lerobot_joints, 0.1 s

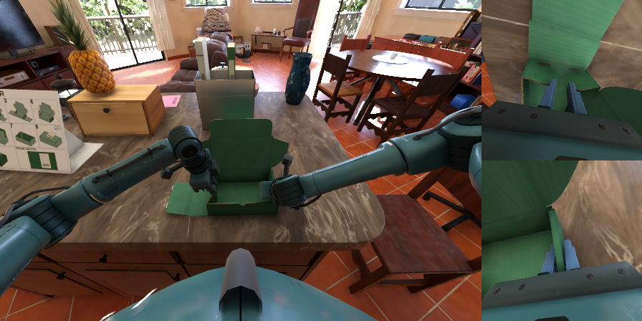R joints 92 28 -126 112 -149 62 -70, 491 -107 23, 63 3 -77, 3 -100 -1, 13. L joints 54 31 -60 103 58 -91 153, 469 89 64, 18 -18 -97, 98 7 17, 22. Torso joints 498. Base. Head 0 43. Camera 107 0 511, 73 0 -68, 0 -100 0
{"right_j1.pos": 91.6, "right_j2.pos": 28.3, "right_j3.pos": -125.9, "right_j4.pos": 112.1, "right_j5.pos": -148.7, "right_j6.pos": 61.9, "right_j7.pos": -70.4, "right_grip.pos": 12, "left_j1.pos": 53.8, "left_j2.pos": 30.8, "left_j3.pos": -60.5, "left_j4.pos": 103.5, "left_j5.pos": 57.8, "left_j6.pos": -90.5, "left_j7.pos": 153.3, "left_grip.pos": 20, "t1.pos": 497.7, "forward.pos": 0.0, "left.pos": 0.0, "turn_left.pos": 0.0, "pan.pos": 0.0, "tilt.pos": 43.1}

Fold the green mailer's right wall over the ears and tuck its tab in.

{"right_j1.pos": 92.2, "right_j2.pos": 28.4, "right_j3.pos": -125.8, "right_j4.pos": 113.5, "right_j5.pos": -150.4, "right_j6.pos": 64.7, "right_j7.pos": -69.4, "right_grip.pos": 7, "left_j1.pos": 53.4, "left_j2.pos": 30.7, "left_j3.pos": -61.2, "left_j4.pos": 102.8, "left_j5.pos": 57.5, "left_j6.pos": -90.5, "left_j7.pos": 153.0, "left_grip.pos": 21, "t1.pos": 496.1, "forward.pos": 0.1, "left.pos": 0.0, "turn_left.pos": 0.0, "pan.pos": 0.1, "tilt.pos": 43.0}
